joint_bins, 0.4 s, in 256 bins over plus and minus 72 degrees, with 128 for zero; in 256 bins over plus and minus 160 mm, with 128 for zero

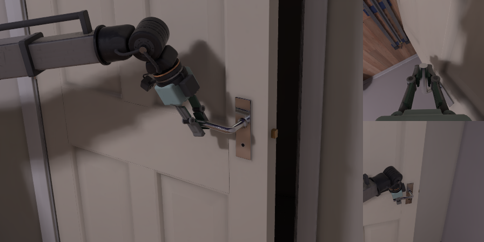R joints -5 99 147 138 13 -77 24, 863 127 951, 36 25 -90, 26 90 36, 14. Torso joints 547. Camera 1296 -1000 1469, -36 85 -39, 93 37 -4

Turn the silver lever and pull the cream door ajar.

128 128 128 128 129 127 128 117 128
